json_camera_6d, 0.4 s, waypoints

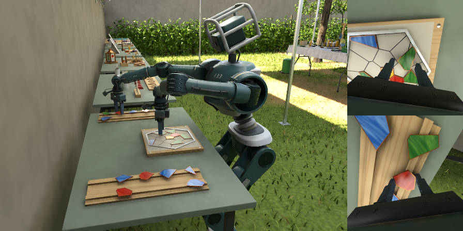R -356 -28 1786, 0 94 34, -69 -24 68, 54. L -66 77 1443, 1 94 34, 8 -34 94, 54. Base. Camera 1400, -1 -94 -34
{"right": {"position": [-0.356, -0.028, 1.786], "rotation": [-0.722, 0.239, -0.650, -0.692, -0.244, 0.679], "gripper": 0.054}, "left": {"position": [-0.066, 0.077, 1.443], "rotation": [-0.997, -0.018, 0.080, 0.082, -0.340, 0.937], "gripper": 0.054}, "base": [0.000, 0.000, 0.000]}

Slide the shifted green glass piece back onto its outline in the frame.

{"right": {"position": [-0.356, -0.027, 1.786], "rotation": [-0.722, 0.239, -0.650, -0.692, -0.244, 0.679], "gripper": 0.044}, "left": {"position": [-0.066, 0.089, 1.448], "rotation": [-0.997, -0.015, 0.071, 0.072, -0.340, 0.938], "gripper": 0.054}, "base": [0.000, 0.000, 0.000]}
